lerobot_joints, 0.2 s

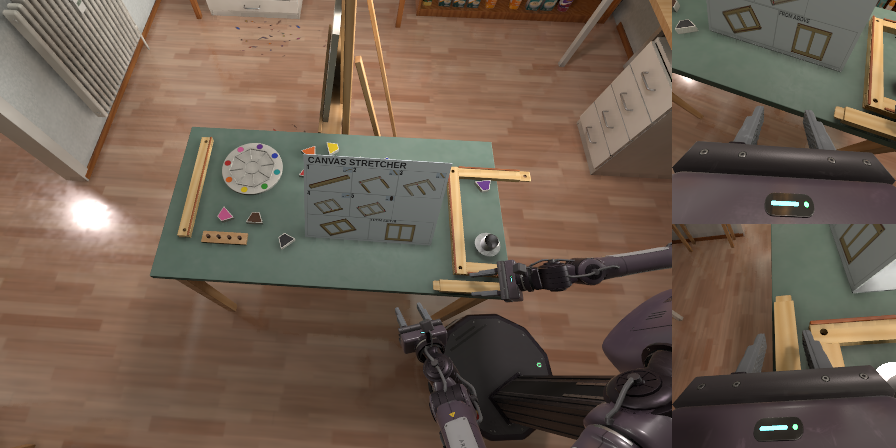R joints 7 29 -66 107 0 -34 -158, 353 101 55, 45 63 -63, 81 -58 0, 47. L joints 19 96 -82 121 23 -9 -112, 396 334 117, 74 -27 -62, -34 -94 0, 52. Torso joints 838. Base. Camera 364 592 1089, 34 -21 -92, -53 -85 0
{"right_j1.pos": 6.6, "right_j2.pos": 29.0, "right_j3.pos": -66.4, "right_j4.pos": 107.2, "right_j5.pos": -0.4, "right_j6.pos": -33.7, "right_j7.pos": -157.7, "right_grip.pos": 43, "left_j1.pos": 18.8, "left_j2.pos": 95.5, "left_j3.pos": -82.5, "left_j4.pos": 121.4, "left_j5.pos": 23.5, "left_j6.pos": -8.6, "left_j7.pos": -112.3, "left_grip.pos": 47, "t1.pos": 838.2, "forward.pos": 0.0, "left.pos": 0.0, "turn_left.pos": 0.0}

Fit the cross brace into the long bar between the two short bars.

{"right_j1.pos": 6.9, "right_j2.pos": 27.5, "right_j3.pos": -67.4, "right_j4.pos": 102.7, "right_j5.pos": 0.7, "right_j6.pos": -30.8, "right_j7.pos": -158.4, "right_grip.pos": 43, "left_j1.pos": 18.8, "left_j2.pos": 95.5, "left_j3.pos": -82.5, "left_j4.pos": 121.3, "left_j5.pos": 23.5, "left_j6.pos": -8.5, "left_j7.pos": -112.2, "left_grip.pos": 47, "t1.pos": 838.2, "forward.pos": 0.1, "left.pos": -0.1, "turn_left.pos": 0.0}
